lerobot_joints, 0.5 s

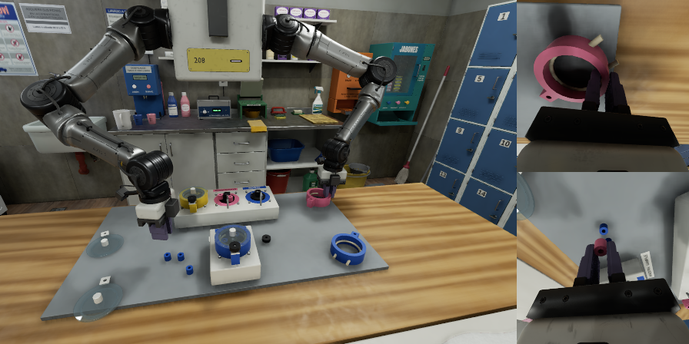R joints 50 35 -84 90 57 -73 -16, 476 -178 105, 0 0 -100, -96 28 0, 15. L joints 43 69 -105 109 42 -45 54, 260 390 47, 0 0 -100, 16 99 0, 12. Torso joints 575. Base. Camera 1000 -37 504, -89 18 -42, 19 98 2
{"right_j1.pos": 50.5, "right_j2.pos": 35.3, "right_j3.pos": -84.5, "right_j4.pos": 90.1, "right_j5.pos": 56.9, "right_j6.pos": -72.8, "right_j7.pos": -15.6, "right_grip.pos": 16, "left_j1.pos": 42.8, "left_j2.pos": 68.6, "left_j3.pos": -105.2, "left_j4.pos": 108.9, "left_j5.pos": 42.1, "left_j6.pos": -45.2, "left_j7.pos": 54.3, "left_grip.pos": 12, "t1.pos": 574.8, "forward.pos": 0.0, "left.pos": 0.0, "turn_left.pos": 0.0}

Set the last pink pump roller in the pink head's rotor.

{"right_j1.pos": 51.3, "right_j2.pos": 33.0, "right_j3.pos": -89.6, "right_j4.pos": 106.4, "right_j5.pos": 52.8, "right_j6.pos": -79.9, "right_j7.pos": -18.8, "right_grip.pos": 0, "left_j1.pos": 42.8, "left_j2.pos": 68.6, "left_j3.pos": -105.2, "left_j4.pos": 108.9, "left_j5.pos": 42.1, "left_j6.pos": -45.2, "left_j7.pos": 54.3, "left_grip.pos": 0, "t1.pos": 574.7, "forward.pos": 0.0, "left.pos": 0.1, "turn_left.pos": 0.0}
